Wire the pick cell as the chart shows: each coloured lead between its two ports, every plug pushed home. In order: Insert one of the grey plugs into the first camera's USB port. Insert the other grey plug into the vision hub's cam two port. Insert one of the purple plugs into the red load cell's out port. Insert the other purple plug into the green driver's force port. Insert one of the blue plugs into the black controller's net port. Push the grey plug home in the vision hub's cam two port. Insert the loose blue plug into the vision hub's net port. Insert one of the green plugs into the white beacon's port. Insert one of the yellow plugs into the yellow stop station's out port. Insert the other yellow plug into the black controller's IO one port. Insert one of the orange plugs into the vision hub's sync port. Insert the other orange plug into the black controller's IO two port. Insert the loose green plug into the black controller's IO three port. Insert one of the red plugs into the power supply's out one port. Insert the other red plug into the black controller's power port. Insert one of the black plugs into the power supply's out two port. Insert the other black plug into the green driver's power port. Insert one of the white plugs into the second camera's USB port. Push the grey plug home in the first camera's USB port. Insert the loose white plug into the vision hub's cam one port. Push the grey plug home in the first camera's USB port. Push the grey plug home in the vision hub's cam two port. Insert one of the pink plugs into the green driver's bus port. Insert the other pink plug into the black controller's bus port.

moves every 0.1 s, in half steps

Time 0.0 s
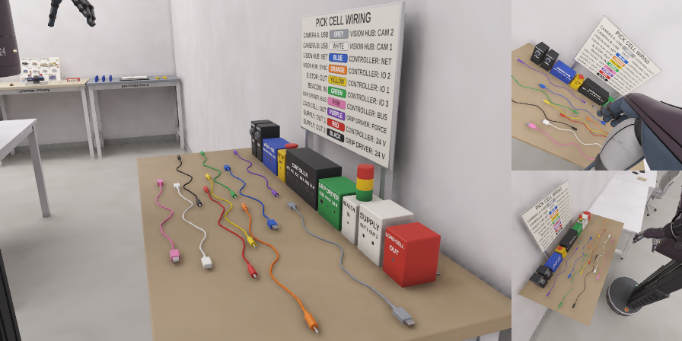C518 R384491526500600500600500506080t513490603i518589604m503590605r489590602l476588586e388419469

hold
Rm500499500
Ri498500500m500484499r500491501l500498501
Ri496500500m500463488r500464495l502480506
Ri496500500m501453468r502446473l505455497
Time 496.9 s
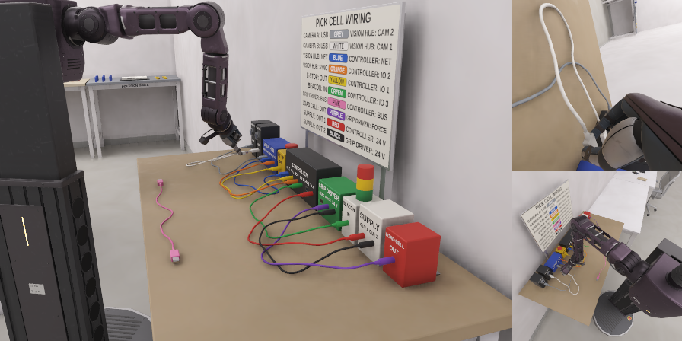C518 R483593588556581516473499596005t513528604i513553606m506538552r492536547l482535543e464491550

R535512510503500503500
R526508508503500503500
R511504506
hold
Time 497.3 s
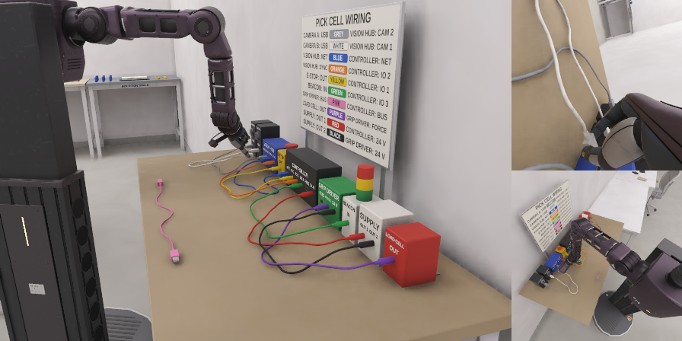C518 R488596589554582518473497596005t513528604i513553606m506538552r492536547l482535543e464494549

hold
hold
R506500504
R515500504
R520500506
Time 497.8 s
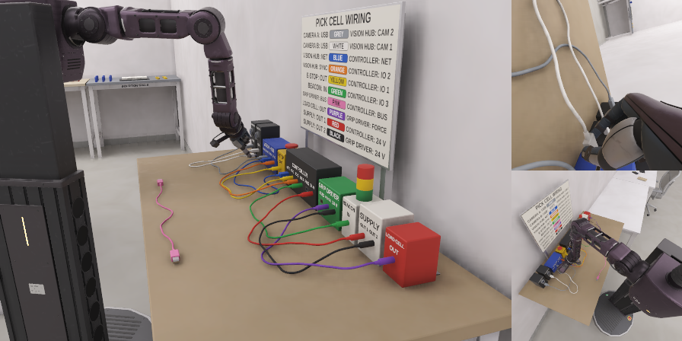C518 R490596590554582518473497596005t513528604i513553606m506538552r492536547l482535543e464494549

R520500506497500499500
R519502507
R519502507
R513500505500498500500
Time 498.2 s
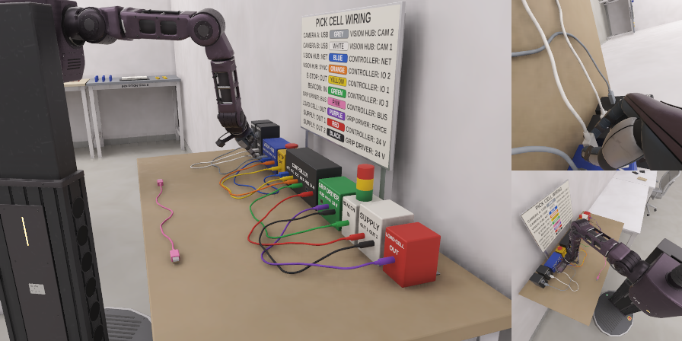C518 R494596591554582517473498596005t513528604i513553606m506538552r492536547l482535543e464495550

R509498505
R506498504
R506500504
R505500502
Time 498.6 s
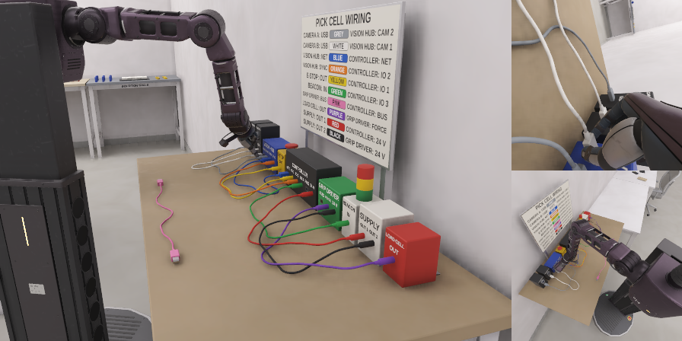C518 R496596591554582518472498596005t513528604i513553606m506538552r492536547l482535543e464496550

R505498502
hold
Rt500510497i502489497
Rt499512496i502487496
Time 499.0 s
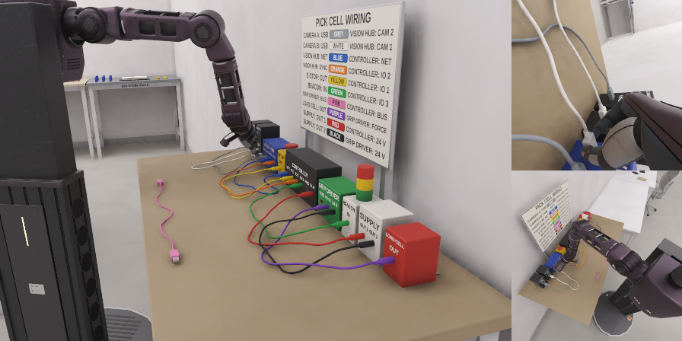C518 R496596592554582518472497596005t513528604i513553606m506538552r492536547l482535543e464496550

R503500501t499514495i502485495
Rt500516494i503484494
Rt500517493i503482493
Rt502526488i505473487m500500501
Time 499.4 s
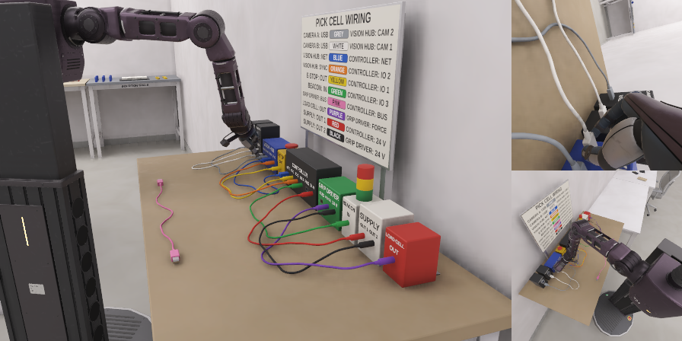C518 R497596591554582518472497596004t513528604i514552605m506538552r492536547l482535543e464496550

R505500502497498499500t504531484i506469483
R508500503497494499500t504532483i507468482
R511500504497492499500
R512500503497494499500i507467481
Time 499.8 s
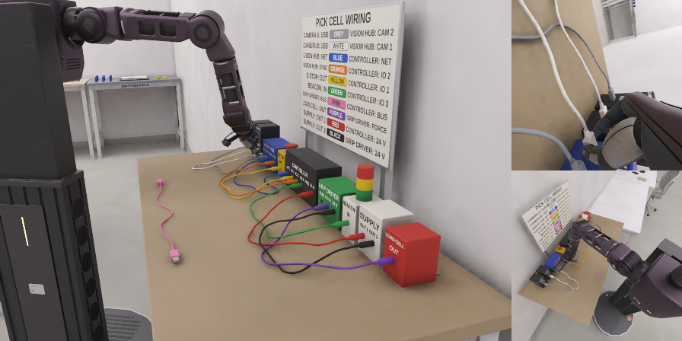C518 R497596592554582518469499595003t513529604i513552605m506538553r492536547l482535543e464497550

R513500505497494497500
R515500504
R518500505499496498500
R520500506
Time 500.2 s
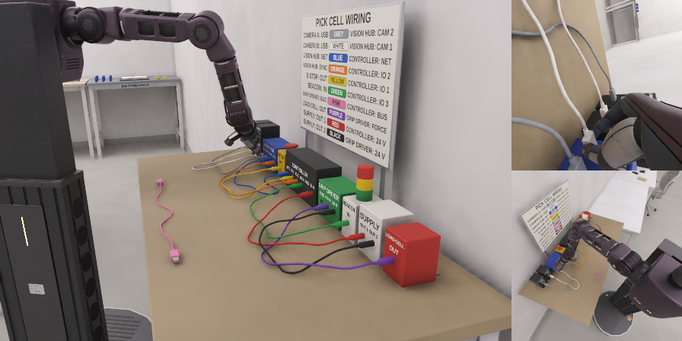C518 R498596592553582519466500594003t515530604i513552605m506538553r492536547l482535543e464497550

R521500508
R516502506
Rt501531484
hold
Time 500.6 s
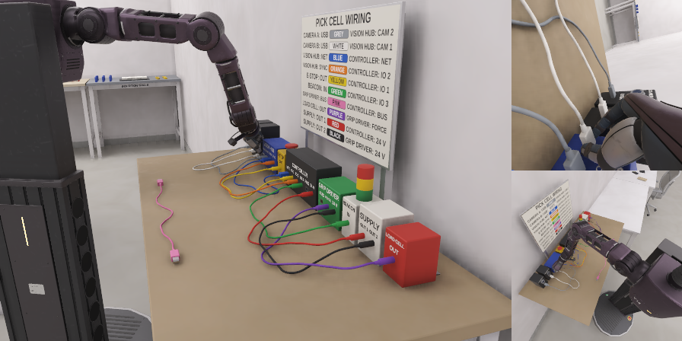C518 R500596592553582520465500594003t515530604i513552605m506538553r492536547l482535543e464498550

hold
R501500502502504499500
R496500502502506499500t499524489i505474487
R496500502502506499500t499509497i501490497
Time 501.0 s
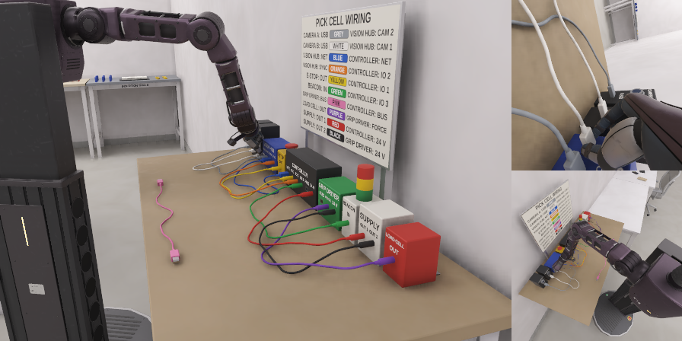C518 R500596592554582519467499594003t514529604i513552605m506538553r492536547l482535543e464498550

Rt501499500i500501500
Rt501497500i500503500
Rt501496500i500504500
hold
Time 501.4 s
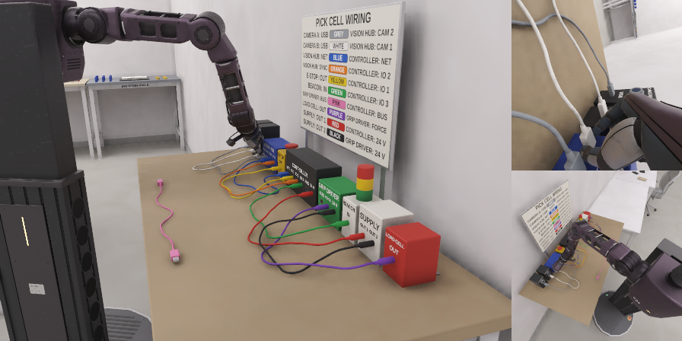C518 R500596592554582519468499595008t515526604i513556605m506538553r492536547l482535543e464498550

hold
Ri501500500
R496496500t500498500i500499500
R486488498
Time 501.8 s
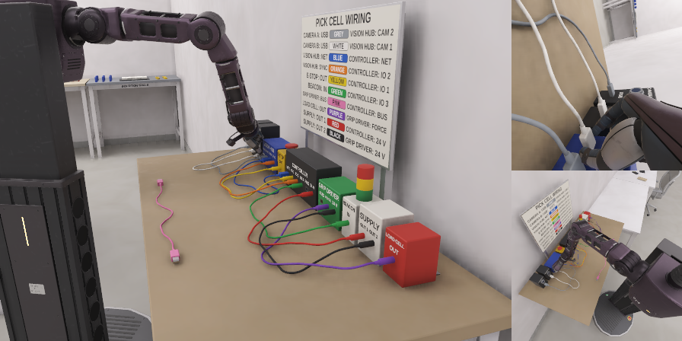C518 R500596592554582519468499595010t515524604i513557606m506538553r492536547l482535543e464497550

R473474494t500499500
R458460490t500499500m500499502r500500501l500500501
R451452489t499499501m500499505r500500503l501498502
R454458490t498499501m499498506r500498504l500498504
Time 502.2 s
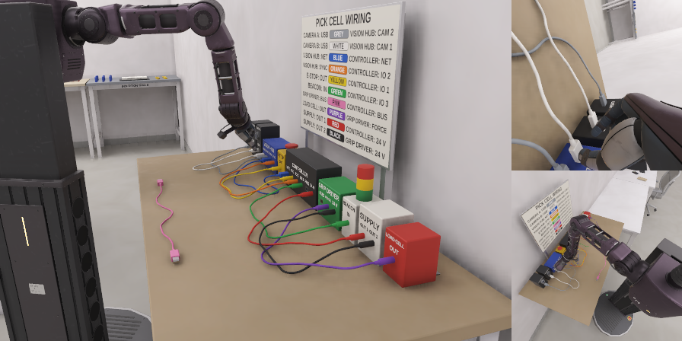C518 R493589590554582519469499595011t514523604i513556606m506537556r492536549l482534544e464489550

R464468494m499500505r500498506l500499503
R480482496m499500504l500500502
Rm500500502r500500503l500501503
Rm500500502r500500502
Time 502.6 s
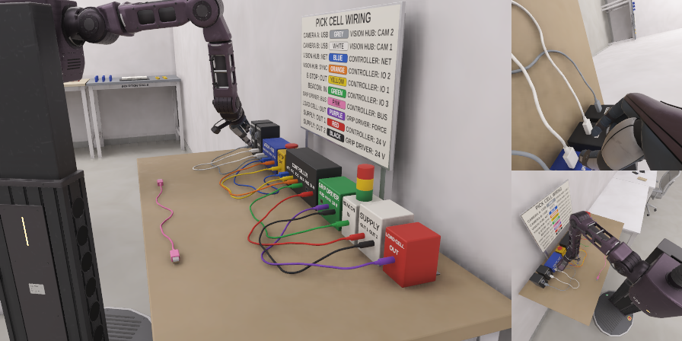C518 R490586590554582519469499595011t513522605i513556606m505536561r492534554l482534548e464484550

Rl500500501
Rl500500501
R499504503
R504514505500504500500m500500501
R512526508499506498500
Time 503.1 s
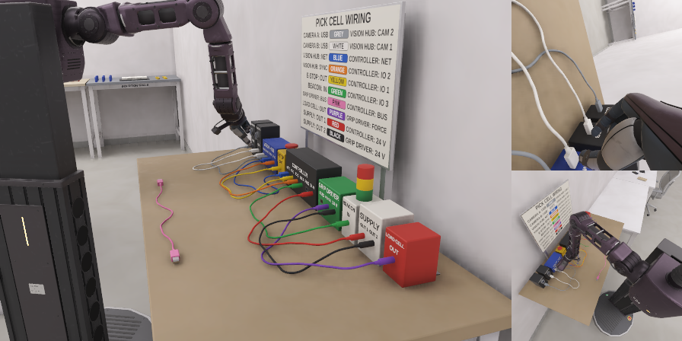C518 R490587590554582518469499595011t513522605i513556606m505536562r492534555l481534549e464485550

R519534509499508498500l501499501
R519536509498506496500
R516530506499506498500
R511522506
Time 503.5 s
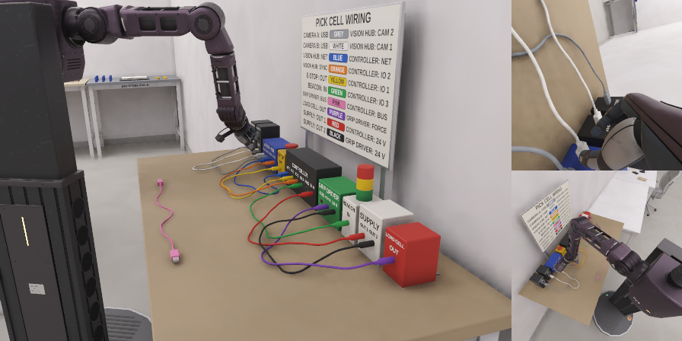C518 R494593591556581515473500596011t513522605i513556606m505536562r492534555l482533550e464492550

R508516503
R508514503499502498500
R508514503
R506510504
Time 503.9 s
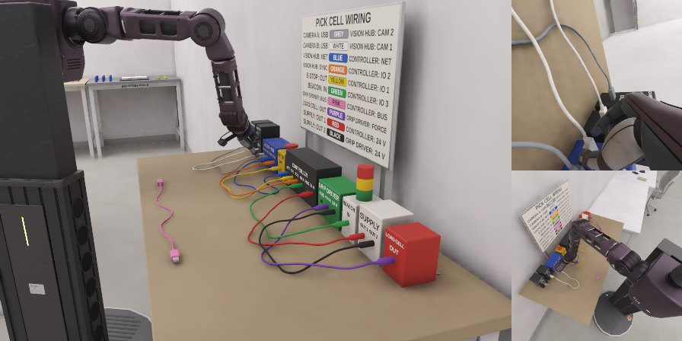C518 R496596592557581514475500597011t513522605i513556606m505536562r492534555l482533550e464496550

hold
hold
R498500501
Rt499506500i500494500
hold
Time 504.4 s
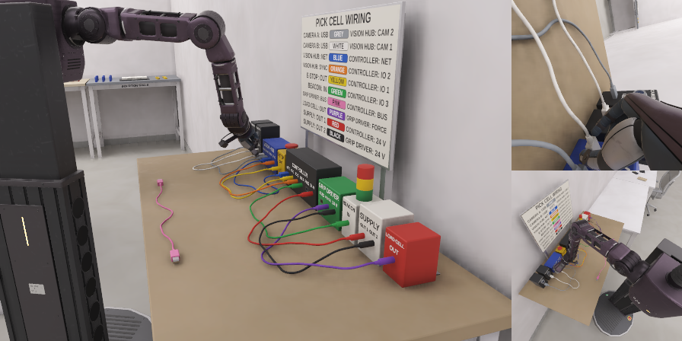C518 R497597592557581514475501597009t513524605i513555606m505536562r492534555l482533550e464497550

Rt500506500i501494500
Rt501507498i501493498
Rt503521491i504479491m500500498r500500498l500500498
Rt504533483i506468482m500500497
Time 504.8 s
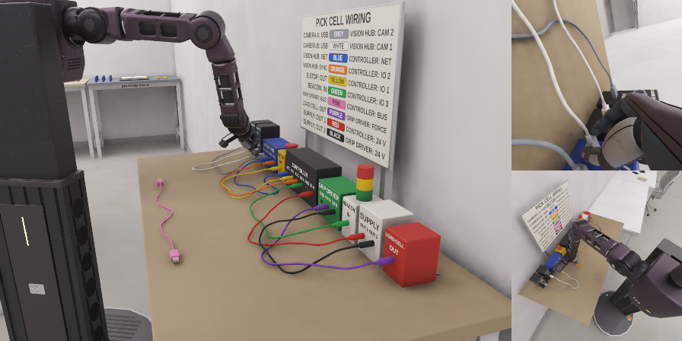C518 R497597592557581514475500597004t513528605i516551606m505536561r492534554l482533549e464497550

R498500501500498500500t505536479i506465478r500500497
R498500501500496500500t505536480m500500497l501500498
R503498501497494499500m500500497r500500498
R505498502497492499500r500500498l501500498
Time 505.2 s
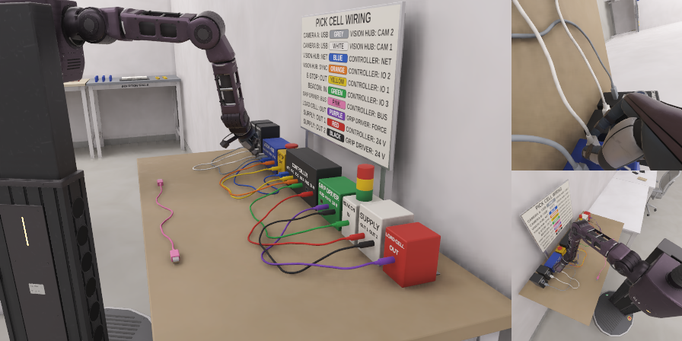C518 R497597592556581515472501596003t513528604i514551605m505536558r492534552l483533547e464497550

R508498503497492499500t506535480m500500497r500500498l500500498
R511500504497492499500
R513500505m500500497r500500498l500500498
R516500506499498498500
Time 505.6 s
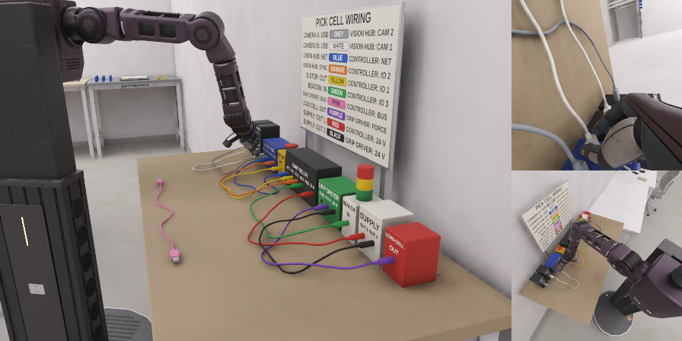C518 R498598592555582517468503595002t515529604i514551605m505536555r492534549l482533545e464498550

R519498507
R520498506t502534481m500501499r500501499l500501499
R520498506499500498500
hold
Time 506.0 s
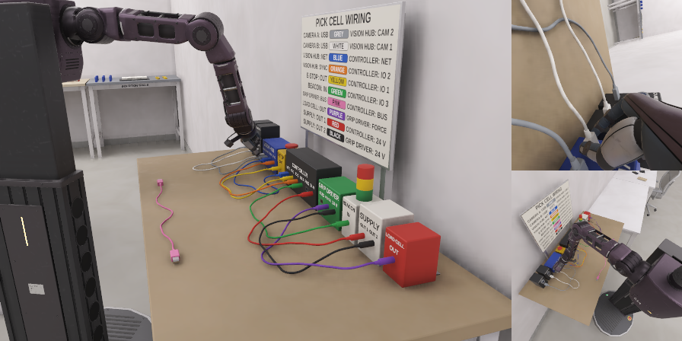C518 R498598592555582517467503594002t518530604i514552606m505537553r492534548l482534544e464498550

hold
Rt498532482m500501499r499501499l500501499
hold
R515498504
hold
R515496504
hold
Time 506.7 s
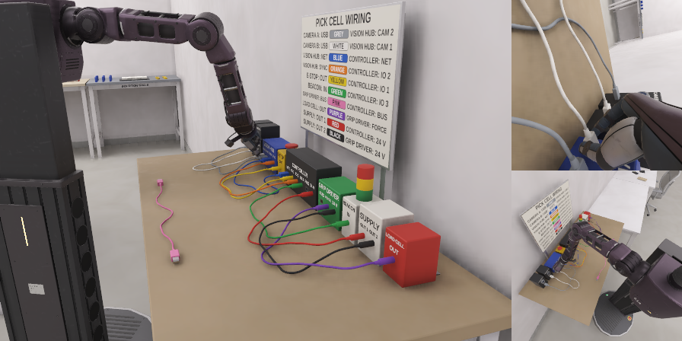C518 R499597592555582517467503594003t518530604i514552606m505538552r491535547l482535543e464498550

R515494504t497532482i507464478r500501499
hold
hold
hold
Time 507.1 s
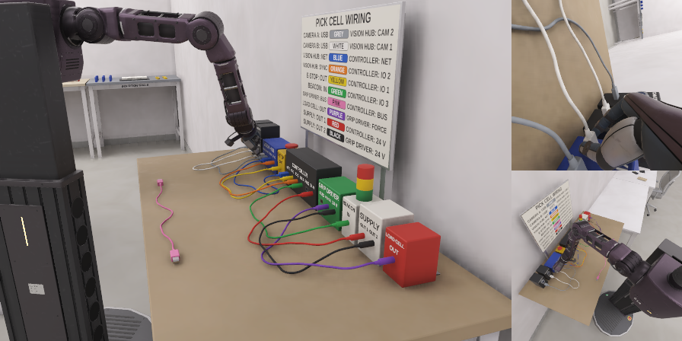C518 R499597592555582517467503594003t518530604i513552606m505538552r491536547l482535543e464498550

Rt496532482i507464477
R515496504
hold
hold
Rt495532482
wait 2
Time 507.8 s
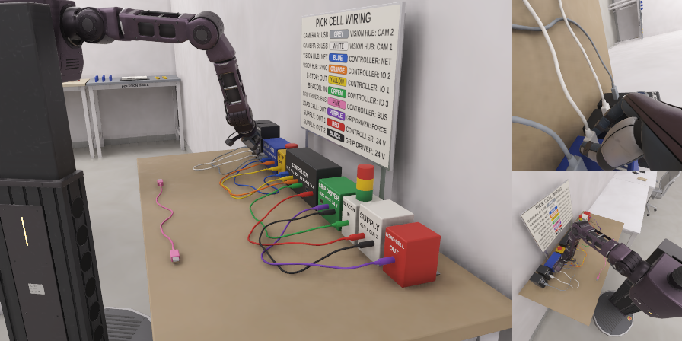C518 R499597592555582517467503594003t517530604i514552605m505538552r491536547l482535543e464498550

R504496505504508498500
R497496503506516499500t497525489i505470485
R495496504506514499500t498509497i501489497
Rt502499500i500501500
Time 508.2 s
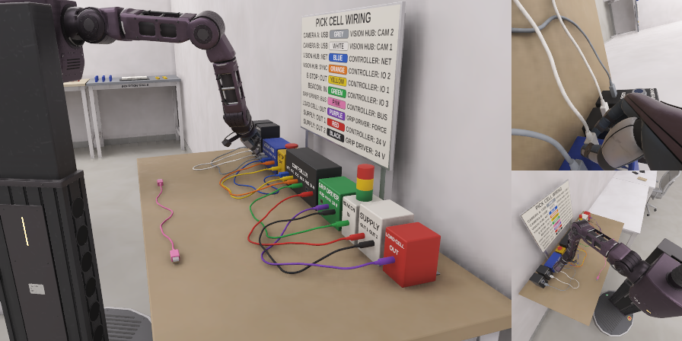C518 R498597592556582515473500596004t514528604i513552605m505538552r491536547l482535543e464497550

R499496503501502497500t502498499i500504500
Rt501497500i500505500
hold
Rt500498500i500501500
